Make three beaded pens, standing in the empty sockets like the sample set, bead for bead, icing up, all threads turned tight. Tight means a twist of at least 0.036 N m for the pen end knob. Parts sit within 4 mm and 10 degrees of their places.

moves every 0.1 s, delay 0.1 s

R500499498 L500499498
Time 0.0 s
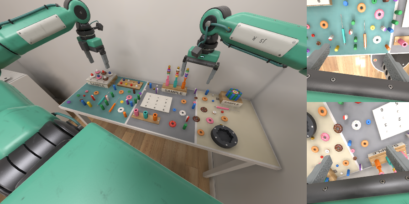C549 R551572350500600500413500549110e612528282 L429570378500600499587499451110e366537313

R500498498 L500497498
R500494499e498496501 L500494498e501492500
R501489499e499491501 L500489498e501487501
R501484498e499485501 L500483498e501483501
R501480498e499482501 L500479498e501478501
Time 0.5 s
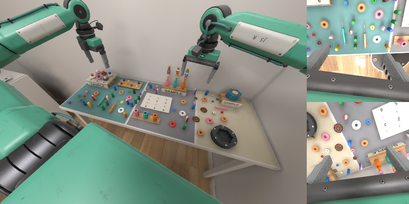C549 R551572350500600499413500549110e612527281 L429570377500600499587499451110e366536313

R500475498e498479501 L500475498e501474500
R500473499e497478502 L500473499e502471500
R500474499e497478501 L500474498e502473500
R500478498e498481501 L501478498e501477501
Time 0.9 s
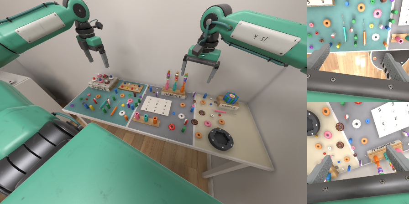C549 R551571350500600499413500549110e612528282 L428569378500600499587499451110e366536313

R500479498e499481501 L501479498e501478501
R501480498e499481502 L500480499e501478501
R501479499e499480501 L500478498e501477500
R501479498e499481501 L500479498e501477500
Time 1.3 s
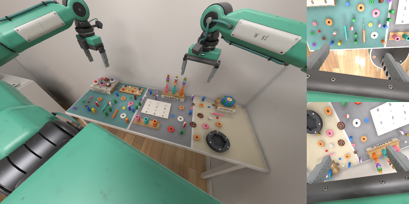C549 R551570350500600499413500549110e612528281 L429568378500600499587499451110e366535313

R500479498e498481502 L500479498e501477500
R500480498e499481502 L500479498e501478501
R500478499e498480502 L500478498e501477501
R501476499e498479501 L500476498e501475501
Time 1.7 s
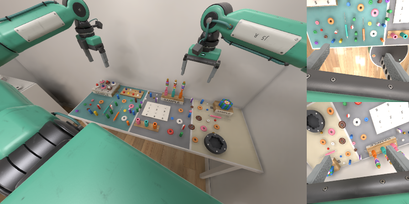C549 R551571350500600499413500549110e612527281 L429569378500600499587499451110e366535313

R501478498e498480501 L500477498e501476500
R500480498e499481501 L501479498e501477501
R500479498e499480502 L501479498e501477501
R500476498e498478502 L500476498e501474501
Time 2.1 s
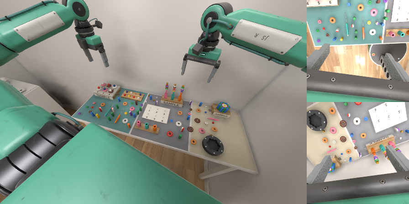C549 R551570350500600499413500549110e612527281 L429568378500600499587499451110e366535312

R501476498e498478501 L500476498e501474500
R501478498e498480501 L500478498e501476500
R501480498e498482502 L500479498e501478501
R500479499e498481502 L500479498e501478501
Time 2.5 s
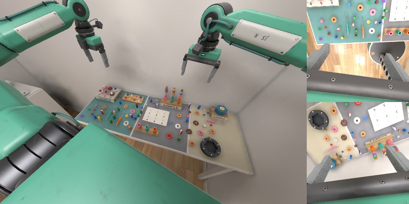C549 R551570350500600499413500549110e612527281 L429568378500600499587499451110e366535312

R500479499e498481502 L500479498e501477501
R500478498e498480502 L500478498e501476500
R500479497e499481501 L500479498e501477501
R501483498e499482502 L501482497e500480501
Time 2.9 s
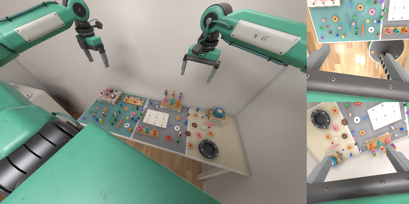C549 R551571350500600499413500549110e612528281 L428569378500600499587499451110e366536312

R501488498e499486502 L501488497e500485501
R501494498 L500493498
hold
R500498499
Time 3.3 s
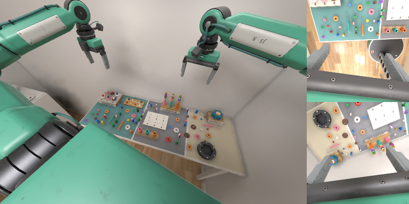C549 R551573350500600499413500549110e612529281 L429570377500600499587499451110e365537313

hold
hold
hold
B501503502
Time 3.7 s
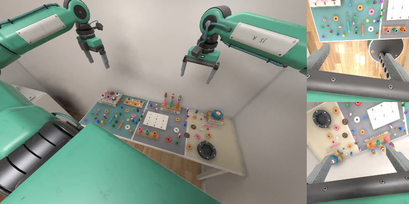C549 R551572350500600499413500549110e612528281 L429570377500600499587499451110e366537312

B503512508
B506525516
B508537523
B510547529
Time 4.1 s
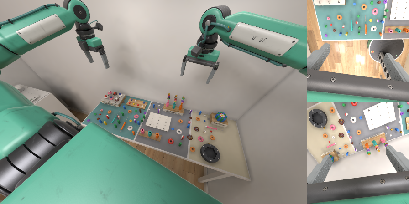C548 R550572351499600500413499549110e612528281 L428569378500600499587500451110e365537314

B511554533
B512558536
B512558536
B512556535
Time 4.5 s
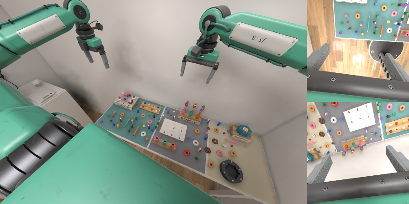C549 R550572350500600499413500549110e615528277 L428570377500600499587499451110e369537312

B511550531
B509542527
B507531521
B504519513
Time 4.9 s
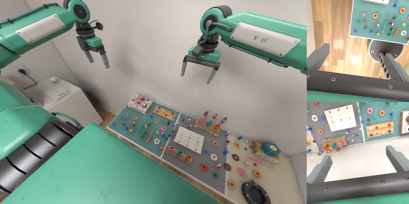C549 R551572350500600499413501549110e615528278 L429570377501600499587499451110e369537311

hold
hold
hold
hold
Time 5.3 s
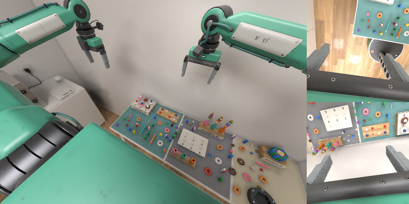C549 R552572350500600500413500549110e613528281 L429569377500600499587499451110e366536312

hold
hold
hold
hold
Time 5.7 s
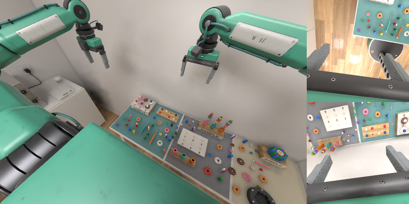C549 R551572350500600499413500549110e613528281 L429570377500600499587499451110e366537312

hold
hold
hold
L498501499
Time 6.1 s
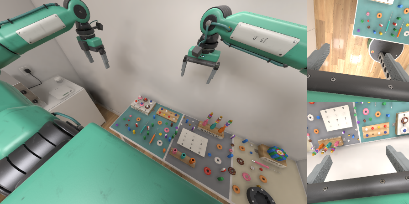C549 R551572350500600500413500549110e612528282 L429570377500600499587499451110e365537313

L498505499499499500500
L497512499498497499500
L496522498497495499500
L495532498496494499500
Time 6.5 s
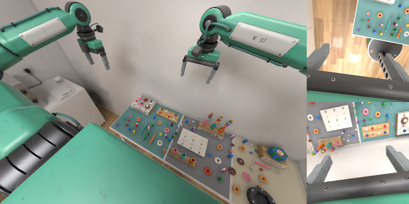C549 R551572350500600499413500549110e612528281 L428574378501600497589498454110e365539313

L495540499494494499500e499526504
L497549497493493499500e500529505
L500556494492492500500e503535504
L506563491491492500500
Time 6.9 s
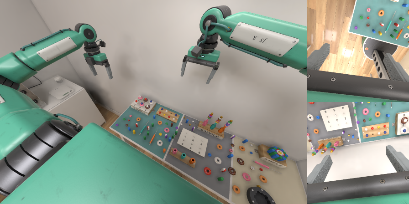C549 R551572350500600499413500549110e612528281 L427592378503599488592493463110e365552314

L512568487490493501500
L521571484490495501500
L531572481490496502500e521561512
L540572477491498502500e527561512
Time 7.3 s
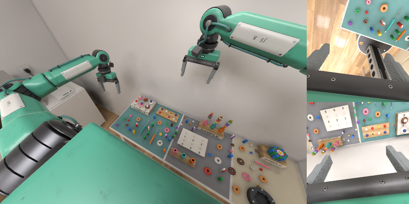C549 R551572350500600499413500549110e612528281 L433621373504596474596489473110e368572317

L547567474491500503500e532558513
L553563470492501503500e537556513
L557556468494503504500e541551512
L559550465495505504500e544547511
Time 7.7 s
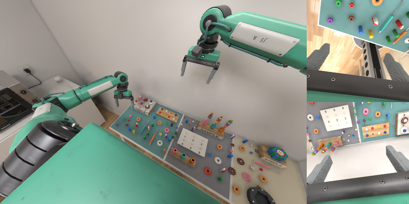C549 R551572350500600499413500549110e612528281 L453649362499592462596490474110e380595322

L560543464496506504500e547542511
L559536464498506503500e547536510
L557529465499507503500e546530509
L551522467500507503500e544525508
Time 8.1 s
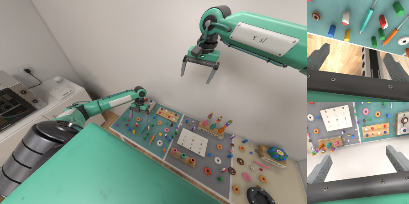C549 R551572350500600499413500549110e612528281 L477667347490590458594494466110e398613326

L545517469501507502500e540520506
L539513472502506502500e535516505
L532509477502505501500e530512504
L525506482502504501500e524509503
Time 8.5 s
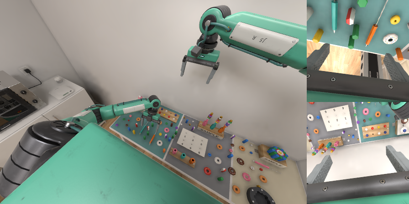C549 R550572350500600499413500549110e612528281 L495674336482590460590499457110e414621329

L517503487502503501500e517505502
L509501492
hold
hold
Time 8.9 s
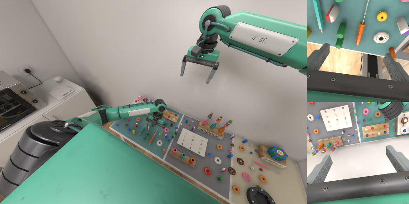C549 R550572350500600499413500549110e611528282 L501675331480591463588500453110e422624330

hold
hold
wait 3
L500498498
hold
